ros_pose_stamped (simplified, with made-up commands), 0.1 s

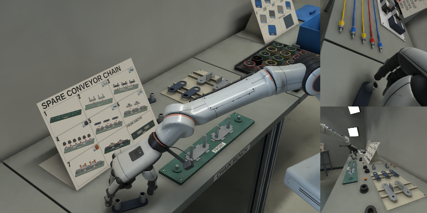R 275 771 41, 18 -2 -98, 17 99 1, 76, tips 21 0 177, 21 133 178, 9 62 105, -14 57 94, -31 55 85. Base. Camera -556 1233 968, 70 -47 -54, -54 -84 3
pose: {position: {x: 0.2746, y: 0.7713, z: 0.0414}, orientation: {x: 0.087, y: 0.992, z: -0.002, w: 0.088}}
gripper: {position: 0.0764}
thumb: {thumb_x: 0.0210, thumb_y: 0.0002, thumb_z: 0.1765}
index: {index_x: 0.0214, index_y: 0.1334, index_z: 0.1783}
middle: {middle_x: 0.0092, middle_y: 0.0623, middle_z: 0.1051}
ring: {ring_x: -0.0138, ring_y: 0.0568, ring_z: 0.0938}
little: {little_x: -0.0306, little_y: 0.0553, little_z: 0.0849}
base: {forward: 0.0000, left: 0.0000, turn_left: 0.000}

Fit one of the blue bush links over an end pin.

pose: {position: {x: 0.2749, y: 0.7714, z: 0.0314}, orientation: {x: 0.086, y: 0.992, z: -0.001, w: 0.089}}
gripper: {position: 0.0760}
index: {index_x: 0.0214, index_y: 0.1328, index_z: 0.1776}
middle: {middle_x: 0.0092, middle_y: 0.0623, middle_z: 0.1052}
ring: {ring_x: -0.0139, ring_y: 0.0577, ring_z: 0.0930}
little: {little_x: -0.0304, little_y: 0.0553, little_z: 0.0850}
